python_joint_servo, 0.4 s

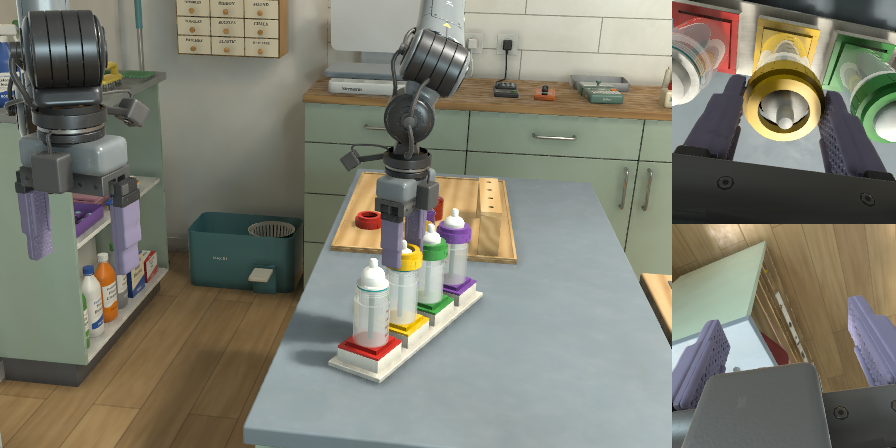R joints 1 1 30 114 0 -116 40, 369 -436 282, 0 0 -100, -94 -35 0, 94. L joints 62 15 -97 76 -68 -23 153, 437 61 148, 0 0 -100, -9 100 0, 57. Torso joints 718. Base. Camera 1056 -884 605, -58 74 -35, 78 63 2
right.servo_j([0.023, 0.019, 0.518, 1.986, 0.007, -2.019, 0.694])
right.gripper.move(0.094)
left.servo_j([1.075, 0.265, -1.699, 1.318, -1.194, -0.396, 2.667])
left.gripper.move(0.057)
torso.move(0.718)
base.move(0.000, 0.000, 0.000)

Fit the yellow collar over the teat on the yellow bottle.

left.servo_j([1.128, 0.246, -1.827, 1.315, -1.103, -0.327, 2.232])
left.gripper.move(0.046)
